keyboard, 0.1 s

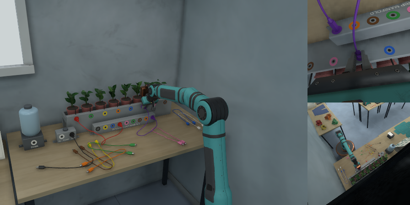R -20 793 1734, -32 77 55, -86 0 -50, 16. Camera 910, 2 40 92, 100 -5 0

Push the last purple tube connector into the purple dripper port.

> a1 w2 x16
